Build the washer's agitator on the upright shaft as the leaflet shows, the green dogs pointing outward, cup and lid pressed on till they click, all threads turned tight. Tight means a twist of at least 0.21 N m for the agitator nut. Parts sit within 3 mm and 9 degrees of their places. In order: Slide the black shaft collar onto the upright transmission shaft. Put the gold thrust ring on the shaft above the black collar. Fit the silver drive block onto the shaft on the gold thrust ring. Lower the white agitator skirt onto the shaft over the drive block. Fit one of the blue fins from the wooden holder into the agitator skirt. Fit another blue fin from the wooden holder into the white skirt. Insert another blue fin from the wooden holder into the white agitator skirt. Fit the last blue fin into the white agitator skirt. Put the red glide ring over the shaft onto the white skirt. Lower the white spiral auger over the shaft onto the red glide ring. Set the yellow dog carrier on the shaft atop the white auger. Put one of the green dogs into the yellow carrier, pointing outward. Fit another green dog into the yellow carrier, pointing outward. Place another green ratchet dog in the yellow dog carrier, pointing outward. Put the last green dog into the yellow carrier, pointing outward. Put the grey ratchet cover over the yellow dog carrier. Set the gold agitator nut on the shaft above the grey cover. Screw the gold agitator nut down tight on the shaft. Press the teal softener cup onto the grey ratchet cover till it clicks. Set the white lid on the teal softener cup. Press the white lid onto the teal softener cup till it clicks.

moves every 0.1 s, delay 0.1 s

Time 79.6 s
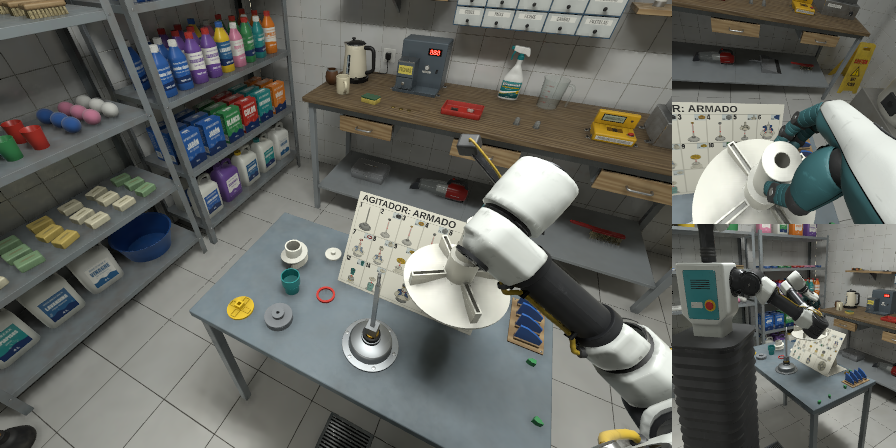C541 R564592354478593530581499559034t514520624i524570625m506570625r490543556l478542551e599597276 E482542

R472467511500478500500
R470477508500478501500
R468483505500478501500
R467488503500478500500
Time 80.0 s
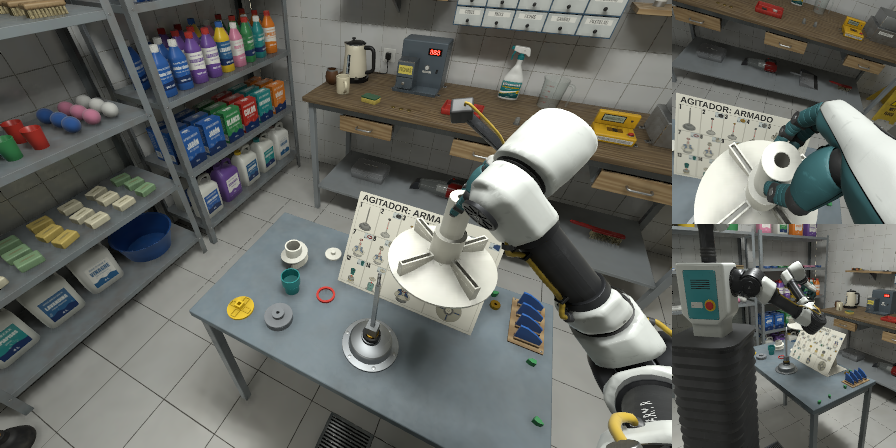C541 R554582357470593523561500579034t514520624i524570625m506570625r490543556l478542551e594595286 E482542

R465492501500478500500
R465495501500478500500
R465497500501478500500
R465498499501478500500
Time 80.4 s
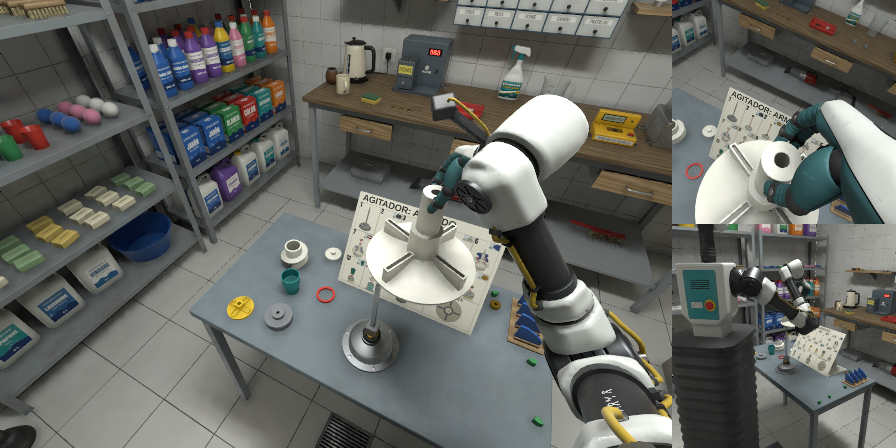C541 R542580358465593513535500594034t514520624i524570625m506570625r490543556l478542551e583600292 E482542

R465499497500478500500
R466500497500478500500
R466502497500478500500
R472501497500483501500
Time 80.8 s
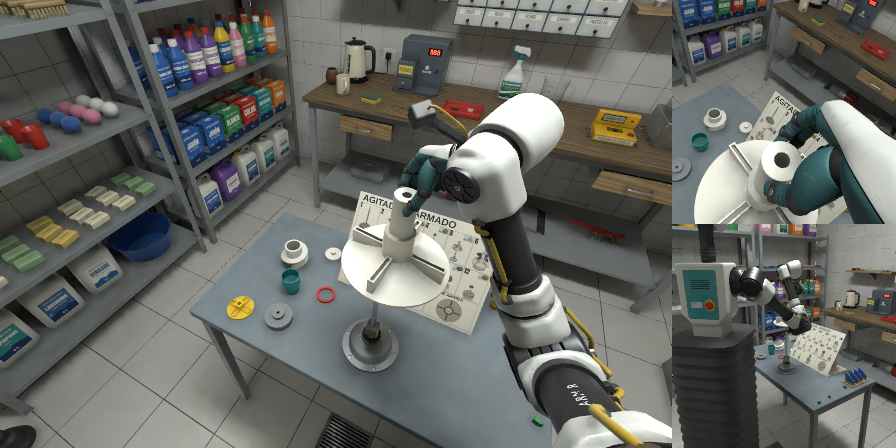C541 R529581357463593503507500600034t514520624i524570625m506570625r490543556l478542551e572604297 E482542

R483500498500490501500
R494498498
hold
hold
